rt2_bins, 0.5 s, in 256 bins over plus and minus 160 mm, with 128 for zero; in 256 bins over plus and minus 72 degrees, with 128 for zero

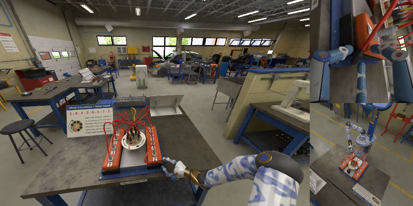R 469 218 69, 36 89 -27, 80 -14 58, 40, tips 0 -27 147, 25 14 147, -24 14 147. Base. Camera 29 174 752, 86 22 -46, 25 -97 0

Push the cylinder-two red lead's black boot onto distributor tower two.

0 128 128 128 128 128 128 234 128 139 125 117 122 124 140 121 123 128 128 128
